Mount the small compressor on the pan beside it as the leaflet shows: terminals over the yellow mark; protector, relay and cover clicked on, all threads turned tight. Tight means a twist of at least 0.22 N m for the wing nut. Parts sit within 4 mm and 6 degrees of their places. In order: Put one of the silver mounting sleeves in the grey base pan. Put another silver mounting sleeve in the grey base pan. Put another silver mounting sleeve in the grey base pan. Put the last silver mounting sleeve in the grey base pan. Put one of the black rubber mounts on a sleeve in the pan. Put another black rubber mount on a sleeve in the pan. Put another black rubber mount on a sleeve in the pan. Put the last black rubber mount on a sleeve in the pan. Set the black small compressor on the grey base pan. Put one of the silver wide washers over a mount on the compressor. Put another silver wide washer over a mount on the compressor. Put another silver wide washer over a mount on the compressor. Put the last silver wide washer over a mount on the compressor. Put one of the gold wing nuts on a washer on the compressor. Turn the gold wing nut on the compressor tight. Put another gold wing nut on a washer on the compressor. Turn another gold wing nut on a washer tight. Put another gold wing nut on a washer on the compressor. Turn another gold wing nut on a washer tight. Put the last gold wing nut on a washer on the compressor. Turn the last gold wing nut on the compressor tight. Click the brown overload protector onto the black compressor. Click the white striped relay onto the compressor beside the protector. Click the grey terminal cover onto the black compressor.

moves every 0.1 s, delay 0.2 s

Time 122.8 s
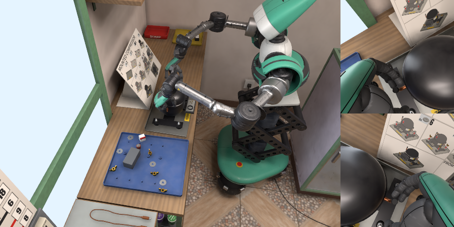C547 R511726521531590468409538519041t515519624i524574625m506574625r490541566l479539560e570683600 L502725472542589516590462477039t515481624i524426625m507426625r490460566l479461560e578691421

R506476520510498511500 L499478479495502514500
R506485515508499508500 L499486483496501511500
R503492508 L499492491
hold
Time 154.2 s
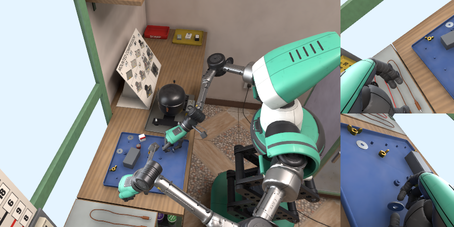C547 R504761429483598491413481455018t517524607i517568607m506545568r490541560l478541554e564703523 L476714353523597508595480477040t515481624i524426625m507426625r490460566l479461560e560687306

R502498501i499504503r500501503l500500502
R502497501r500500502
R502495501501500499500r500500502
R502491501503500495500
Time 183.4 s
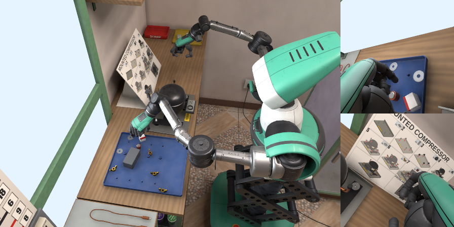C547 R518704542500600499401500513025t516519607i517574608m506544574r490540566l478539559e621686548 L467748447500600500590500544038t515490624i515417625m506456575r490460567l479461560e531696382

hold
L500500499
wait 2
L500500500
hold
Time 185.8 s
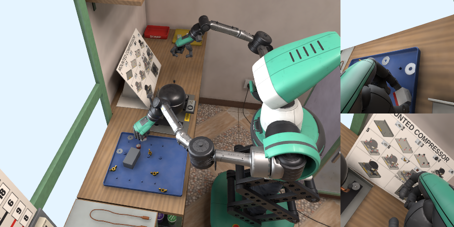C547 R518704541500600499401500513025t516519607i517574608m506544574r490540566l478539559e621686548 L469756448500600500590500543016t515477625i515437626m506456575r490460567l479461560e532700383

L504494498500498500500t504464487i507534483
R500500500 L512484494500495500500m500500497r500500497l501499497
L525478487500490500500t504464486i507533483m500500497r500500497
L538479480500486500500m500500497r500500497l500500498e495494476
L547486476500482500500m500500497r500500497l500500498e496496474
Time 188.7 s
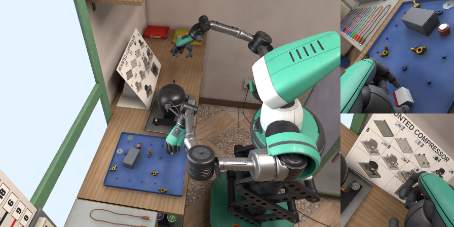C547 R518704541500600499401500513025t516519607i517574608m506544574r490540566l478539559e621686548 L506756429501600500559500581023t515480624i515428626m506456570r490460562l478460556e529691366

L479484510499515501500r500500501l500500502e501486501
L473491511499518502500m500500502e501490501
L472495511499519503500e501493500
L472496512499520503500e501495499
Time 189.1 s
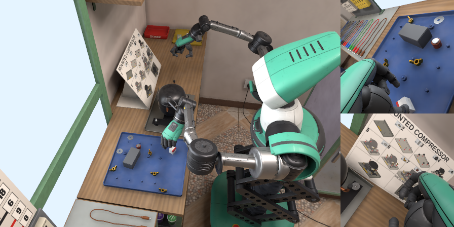C547 R518704542500600499401500513025t516519607i517574608m506544574r490540566l478539559e621686548 L501748431500600498569502573021t515478624i515428626m507457573r490460566l478460558e529682368

L473497512499520502500l501501501e500501499
L473498512499519502500e499505499
L472499511499519503500e499503498
L472500511500519503500e500500497
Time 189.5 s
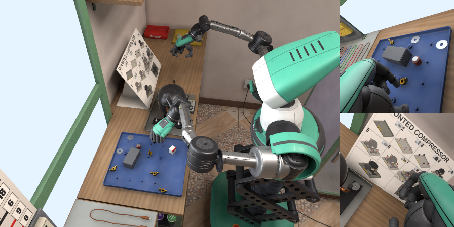C547 R518704541500600499401500513025t516519607i517574608m506544574r490540566l478539559e621686548 L490746436496600497585505552021t515478624i515428626m507456574r490460566l478461559e530680368

L473500511500519503500
L473500512500519503500
L473501511500519503500
L472502511500519503500
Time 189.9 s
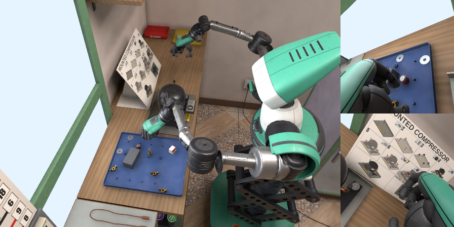C547 R518704542500600499401500513025t516519607i517574608m506544574r490540566l478539559e621686548 L480746440493600497595507531021t515478624i515428626m507456574r490460566l479461560e529681368

L472503511501519503500
L473503511501519503500
L473503511501519502500
L473503511500519502500e500506505
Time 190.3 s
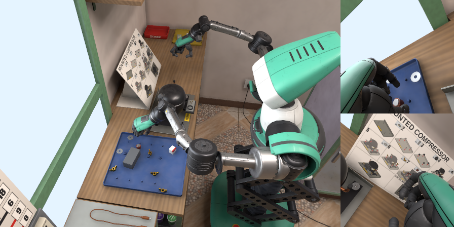C547 R518704541500600499401500513025t516519607i517574608m506544574r490540566l478539559e621686548 L467747445489599499599511502021t515478624i515428626m507456574r490460566l479461560e529683368

L475503510501517503500e500505506
L484502507501511503500e500504504
hold
hold
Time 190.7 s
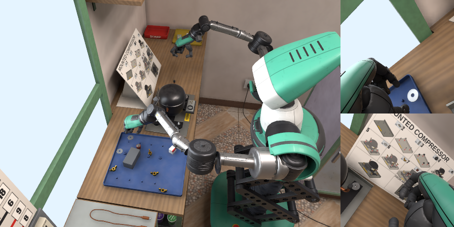C547 R518704541500600500401500513025t516519607i517574608m506544574r490540566l478539559e621686548 L457748450487599502596513477021t515478624i515428626m507456574r490460566l479461560e529686370

hold
hold
Lt504498500i500498500m500500501
Lt529484497i500478499m499500514r500501505l500500501
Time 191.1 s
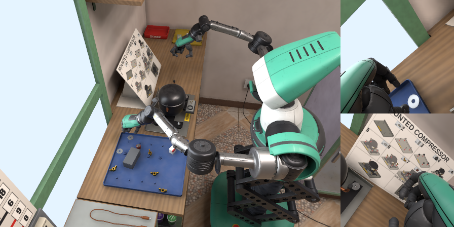C547 R518704541500600499401500513025t516519607i517574608m506544574r490540566l478539559e621686548 L455748451486599504595515474021t515478624i515428626m507456574r490460566l479461560e529687370

Lt548464485i504453490m497471546r498491535l499500514
Lt548445468i508440477m495418545r494449554l493478540
Lt521438457i509454476m499398516r492404531l482436537
Lt493448461i508477484m501421487r492405497l481420512
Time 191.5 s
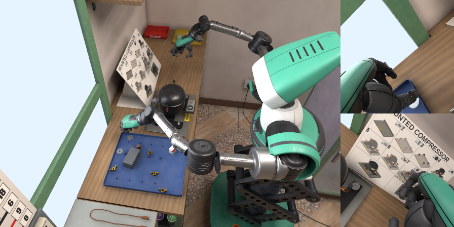C547 R518704541500600499401500513025t516519607i517574608m506544574r490540566l478539559e621686548 L455748451486599504595515474019t542465622i515406625m505455593r490462576l479462563e529687370

Lt485470478i505492492m502467482r498441477l487441490
Lt492490492i501501501m501493494r501482486l497477487
Lt498506506i494522517m499521512r502504504l500497497
Lt495521513i491557527m499568514r503549521l502521511
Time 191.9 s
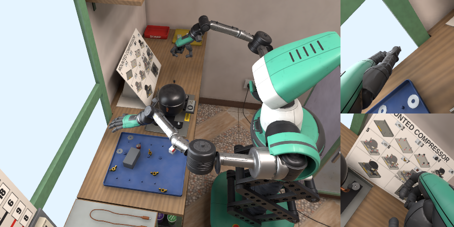C547 R518704541500600499401500513025t516519607i517574608m506544574r490540566l478539559e621686548 L455748451486599504595515474026t559398575i526361601m504353609r481358600l460384592e529687370

Lt484535513i492579521m501597482r506591501l510557509
Lt472544503i498571506m503578455r507590463l516574480
Lt472537495i501541497m503537454r505554451l514555461
Lt479526494i501515497l509522462
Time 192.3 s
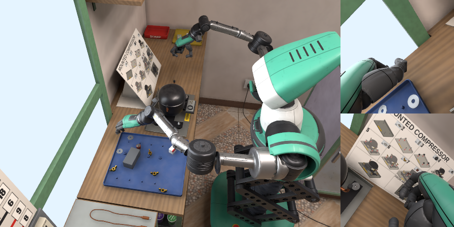C547 R518704541500600499401500513025t516519607i517574608m506544574r490540566l478539559e621686548 L455748451486599504595515474000t548422588i516425629m504438611r487429615l467422604e529687370

Lt489512495i500503499m500501492l504503484
Lt494504496r500500494l501500494
L499505500t498501498r500500495l500500497
L498515499500500499500t499500498
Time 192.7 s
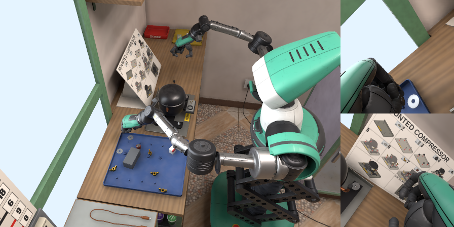C547 R518704541500600499401500513025t516519607i517574608m506544574r490540566l478539559e621686548 L455748451486599504595515474000t525455584i517451625m506457576r490460571l477461563e529687370

L498524499t499500498r500500498l500500499
L498526499t499500498
L499522500500501500500t499500499
L499515500
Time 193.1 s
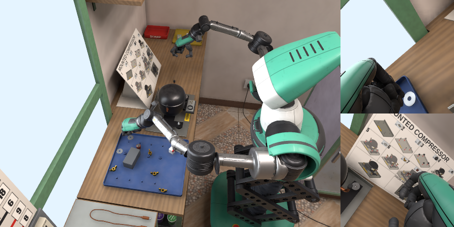C547 R518704541500600499401500513025t516519607i517574608m506544574r490540566l478539559e621686548 L454754450487599504595514474000t522456581i517453624m506456574r490460567l477461560e529690371

L500508500
hold
hold
hold
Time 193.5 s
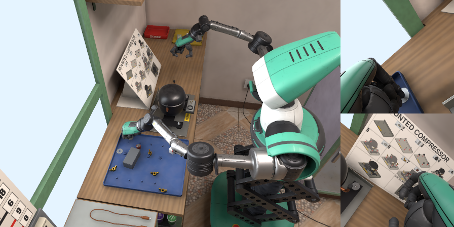C547 R518704541500600499401500513025t516519607i517574608m506544574r490540566l478539559e621686548 L454760451487599504595514473000t521456580i518453624m506456574r490460566l478461560e529693372

L505501497
L511500495
L514500494i499498501
L516500495e499493489
L517500495
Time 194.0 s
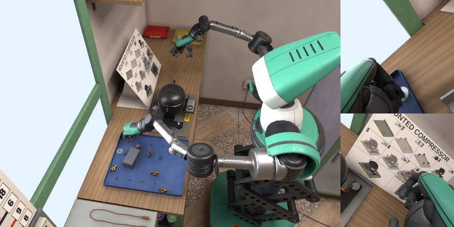C547 R518704542500600499401500513025t516519607i517574608m506544574r490540566l478539559e621686548 L456760450487599504595514473000t521456580i517453624m506456574r490460566l478461560e529693370

L519500496
L519500496
L519500497
L518501497
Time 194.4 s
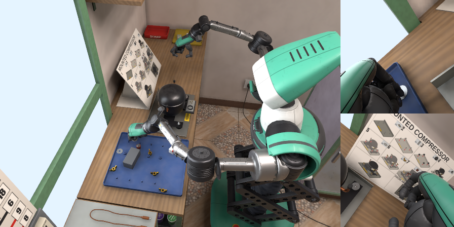C547 R518704542500600499401500513025t516519607i517574608m506544574r490540566l478539559e621686548 L462760448486599504595514473000t521456580i517449625m506456574r490460566l478461560e529691365

L519501497
L519501496i500502499e500495492
L518499497
L510489498
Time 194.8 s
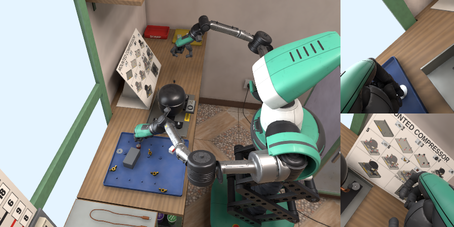C547 R518704541500600499401500513025t516519607i517574608m506544574r490540566l478539559e621686548 L470760446486599504595514473000t521456580i517449626m506456574r490460566l478461560e529690360

L499479499i500504499
L480476497i501505499
L464481494i500502499
L455486490i500499500e500497507
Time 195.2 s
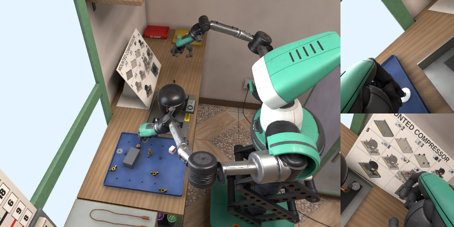C547 R518704541500600499401500513025t516519607i517574608m506544574r490540566l478539559e621686548 L474756445486599504595514473000t521456580i517451625m506457574r490460566l478461560e529687358

L454489485e499499508
L457492478i500501500e500501502
L461496471i500502500e500504497
L468498470i500501500
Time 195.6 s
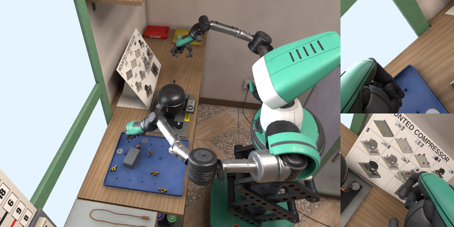C547 R518704541500600499401500513025t516519607i517574608m506544574r490540566l478539559e621686548 L458750442487599503595513473000t521456580i517453624m506457574r490460566l478461560e529686360

L475499474i500499501
L486500485
L494500494
hold
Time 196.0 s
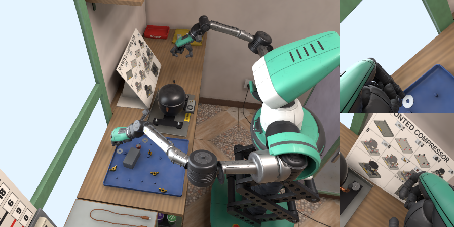C547 R518704541500600500401500513025t516519607i517574608m506544574r490540566l478539559e621686548 L445749431487599504595513473000t521456580i517454624m506457574r490460566l478461560e529687359

hold
hold
L500509500500499500500
L499519500
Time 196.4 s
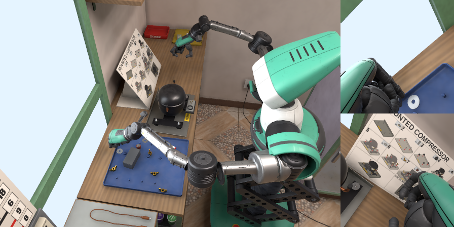C547 R518704542500600499401500513025t516519607i517574608m506544574r490540566l478539559e621686548 L443749430487599504595514473000t521456580i518454624m506457574r490460566l478461560e529688359

L499525500
L499522500500500501500
L500517499
L500511499
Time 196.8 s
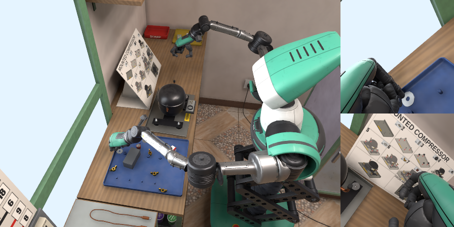C547 R518704542500600499401500513025t516519607i517574608m506544574r490540566l478539559e621686548 L443757430487599504596513473000t521456580i518454624m506457574r490460566l478461560e529691360

L500505500
L500502500
Li499498501
hold
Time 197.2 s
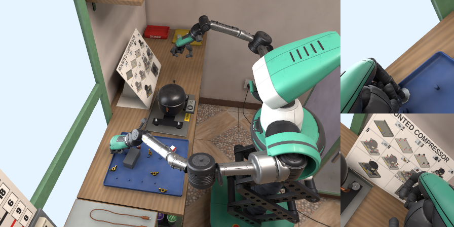C547 R518704541500600499401500513025t516519607i517574608m506544574r490540566l478539559e621686548 L443760430486599504595514474000t521456580i518454624m506457574r490460566l478461560e529694361

Li499497501
L501501503
L502501510e499497509
L503501517i499497501
L504501520
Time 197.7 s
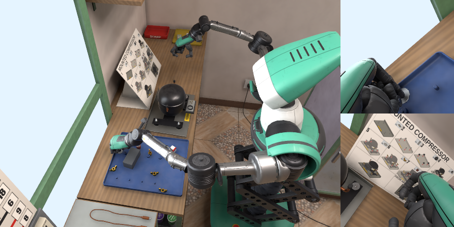C547 R518704541500600499401500513025t516519607i517574608m506544574r490540566l478539559e621686548 L443760430486599504595514474000t521456580i517453624m506457574r490460566l478461560e529694361

L504501519
L504501519
L504501519
L504501520
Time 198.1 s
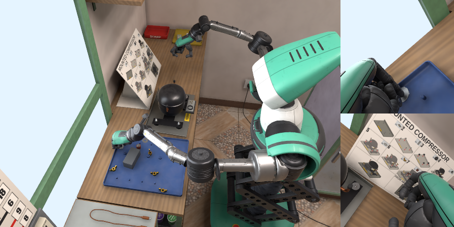C547 R518704541500600499401500513025t516519607i517574608m506544574r490540566l478539559e621686548 L444760436486599504595514474000t521456580i517451625m506457574r490460566l478461560e529693366

L505501520i500501500
L505501519
L507501516
L509501514i500501500
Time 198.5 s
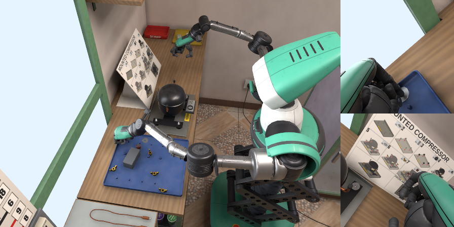C547 R518704541500600500401500513025t516519607i517574608m506544574r490540566l478539559e621686548 L445760444486599504595514474000t521456580i517451625m506457574r490460566l478461560e530695372

L512501510
L515501506
L517500501i500501500e498492490
L518500498
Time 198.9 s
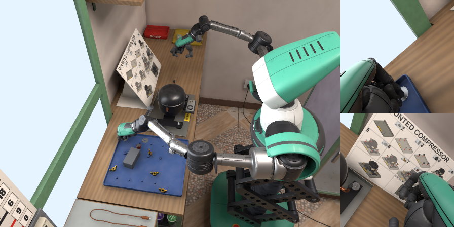C547 R518704541500600499401500513025t516519607i517574608m506544574r490540566l478539559e621686548 L449760449486599504595514474000t521456580i517452625m506457574r490460566l478461560e530695375

L519500497
L518501496
L515495497500500499500i500502499
L509484498i500503499
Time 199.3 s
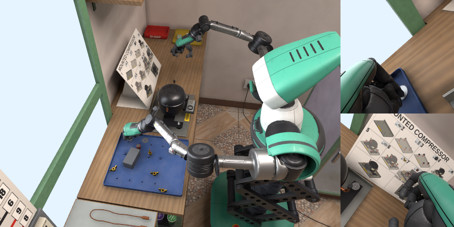C547 R518704541500600499401500513025t516519607i517574608m506544574r490540566l478539559e621686548 L456760449486599504595515474000t521456580i517450625m506457574r490460566l478461560e529692370

L513476498499497497500i500502499
L525478496499493493500e500481493
L535484496498491490500i500499500
L535489495498491490500
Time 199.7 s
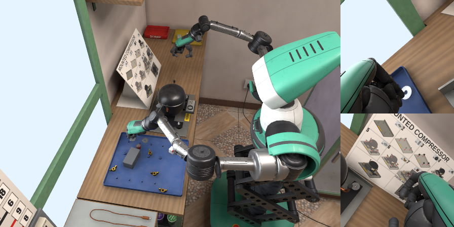C547 R518704541500600499401500513025t516519607i517574608m506544574r490540566l478539559e621686548 L460755448487599503596513475000t521456580i517453624m506457574r490460566l478461560e529689366

L526493496498493492500
L513497498
hold
L501500500
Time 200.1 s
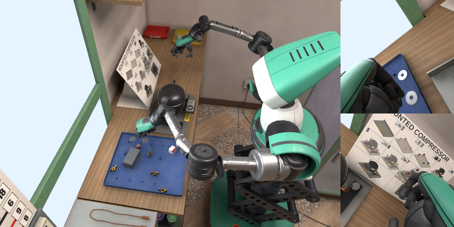C547 R518704541500600499401500513025t516519607i517574608m506544574r490540566l478539559e621686548 L474750445499600500599501487000t521456580i517452624m506457574r490460566l478461560e529683363

hold
Li500502499
Lt499500508i499494502
Lt498508529i498474505
Lt495533543i497453503l501500500
Lt495551534i499451497
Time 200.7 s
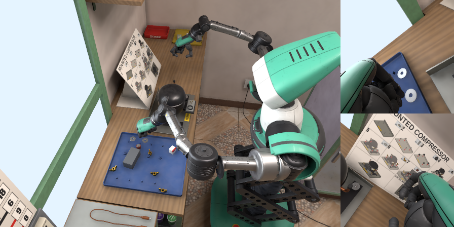C547 R518704541500600499401500513025t516519607i517574608m506544574r490540566l478539559e621686548 L475750445500600500599500487000t521456582i517452624m506457574r490460566l478461560e529683363

Lt496546516i500466495
Lt499529501
hold
Lt500505499
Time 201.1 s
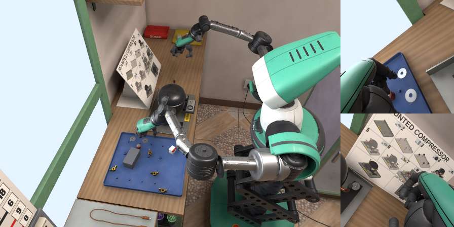C547 R518704541500600499401500513025t516519607i517574608m506544574r490540566l478539559e621686548 L475750445500600500599500487056t515500625i515402626m506457574r490460566l478461560e529683363

hold
hold
L490500501500502500500t500496501i500503501
L480502503500504500500t500491501i500509501
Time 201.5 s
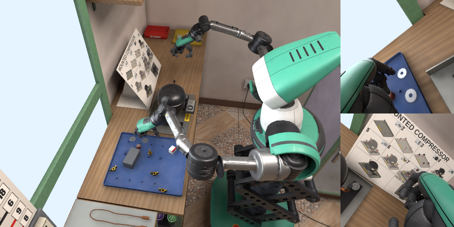C547 R518704541500600499401500513025t516519607i517574608m506544574r490540566l478539559e621686548 L475750445500600500599500487071t515512623i515396624m506457574r490460566l478461560e529683363

L469505505500506500500t500486501i500512501
L465506505500507500500t500487501i500512498e501509516
L467507504501507500500i500511491e501508517
L474505503501506501500i500510488e501509515
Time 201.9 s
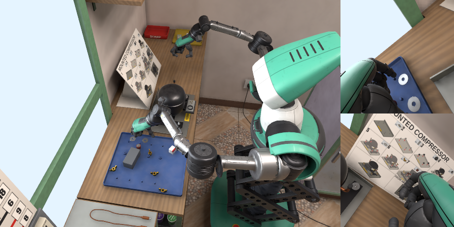C547 R518704541500600500401500513025t516519607i517574608m506544574r490540566l478539559e621686548 L470751446500600500599500483063t515508624i515403626m506457574r490460566l478461560e529686366

L485503502t500500497i500504492
Lt500497494i500502494
L499500500t500493489
Lt499496493i500501497
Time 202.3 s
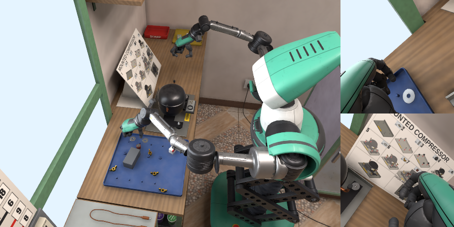C547 R518704542500600500401500513025t516519607i517574608m506544574r490540566l478539559e621686548 L458753448501600500597499475044t515496625i515418616m506457574r490460566l478461560e529689372

Lt499496492
Lt500498499i500502499
L500504500t500496500i500505498m500500497r500499498l501499498
L500512500499501500500t501496494i501505497m500500501r500499500l501500500
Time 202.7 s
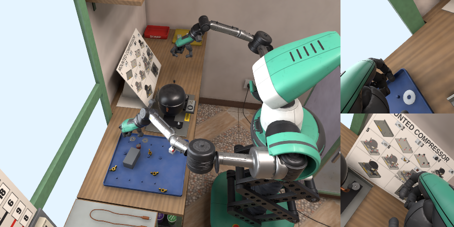C547 R518704541500600499401500513025t516519607i517574608m506544574r490540566l478539559e621686548 L457754448500600500597500475036t515489614i515419611m506457574r490460566l478461560e529689372

L500519501m500500501r500500501
L500522501t501498493i501502498l500500501
L500520500t500498497i500501499
L500517499t499500500i500502499
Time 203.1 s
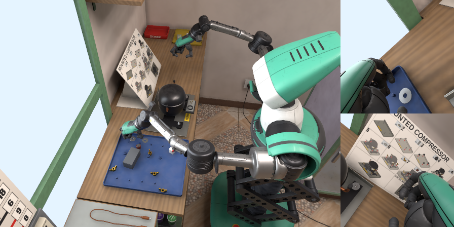C547 R518704541500600499401500513025t516519607i517574608m506544574r490540566l478539559e621686548 L457759448500600499596499474029t516484609i516424608m506457574r490460566l479461560e530692374

L500511499t500497499i500504499m500500498r500500498l500500498
Lt500498499i500501500m501500500r500500499l500500499
Lt502498499i500499500
Lm500500501r500500501l500500501
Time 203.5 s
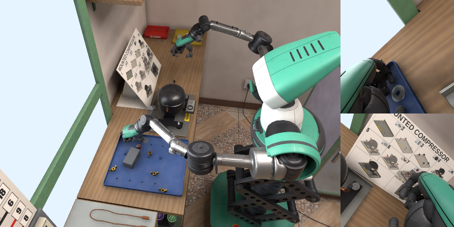C547 R518704541500600499401500513025t516519607i517574608m506544574r490540566l478539559e621686548 L457765448500600500597500474026t515483607i517427607m506456573r490460565l479461559e530695375

Li500497501
Lt501497500i500503501
Lt500496500i500504501
Li500504501
L501502500t500497500i501505500
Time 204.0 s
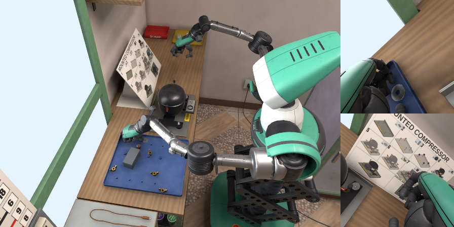C547 R518704541500600499401500513025t516519607i517574608m506544574r490540566l478539559e621686548 L457765448500600500596500474024t517481606i517427607m506456574r490460566l478461560e530695375

Lt501497500
Lt501497500i501505500
Li500504500
Lt500497501i500504501
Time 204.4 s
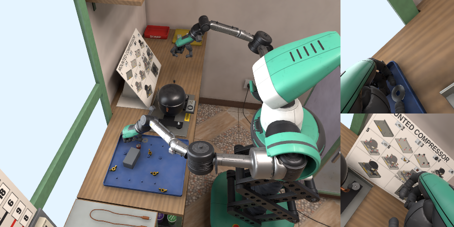C547 R518704541500600499401500513025t516519607i517574608m506544574r490540566l478539559e621686548 L457765448500600500597500474017t517476606i517431607m506456574r490460566l478461560e530696375

Li500504501
Lt501496500i501504500
Li500502500
Lt500499499
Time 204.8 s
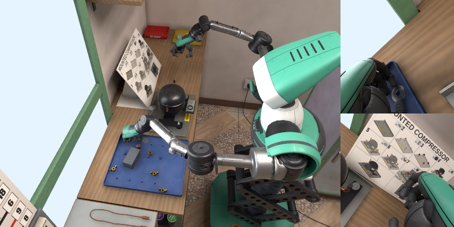C547 R518704541500600499401500513025t516519607i517574608m506544574r490540566l478539559e621686548 L457765448500600500597500474014t517474607i517434608m506457574r490460566l478461560e530695375

Lt500497499i500504499m500500498r500500498l501500498
Lm500500497r500500497
Lt501496499i501505499m500500497l501500497
L500502500m500500497r500500497
Lm500500497r500500497l500500498
Lm500500497r500500497l500500498
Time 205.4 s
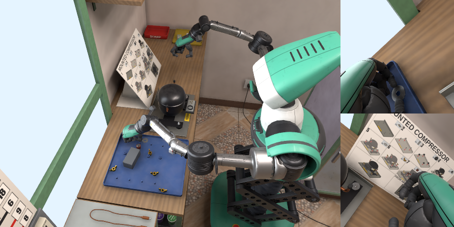C547 R518704541500600499401500513025t516519607i517574608m506544574r490540566l478539559e621686548 L457765448500600500597500474013t517473607i517435608m506456572r490460564l479461558e530695375

hold
Lt500496498m500500497r500499498l500499498
L500500500
L501497500
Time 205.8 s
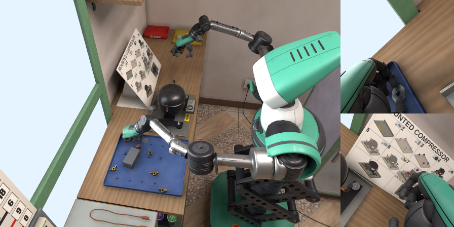C547 R518704541500600499401500513025t516519607i517574608m506544574r490540566l478539559e621686548 L457764448500600500597500474013t517473607i518435608m506456568r490460560l479461555e530695375

L502488502500503500500m500499498r499499498l500499498
L504478504500506500500e498486493
L506473506500511500500t501498499
L509475508500515500500i500504498m500500501r500499501l500500501
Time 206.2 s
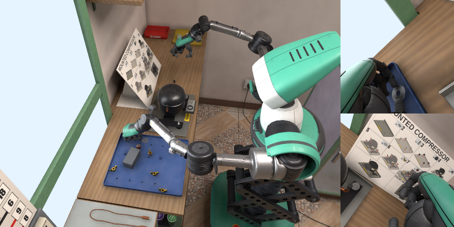C547 R518704542500600499401500513025t516519607i517574608m506544574r490540566l478539559e621686548 L457762449500600500596500471013t517473607i518435609m506456565r490459558l478459553e530695374

L511477511500518500500t500499499m500501502
L512480511500519500500m500501503r500500502l501501502
L513484512500519500500
L514486513500519500500
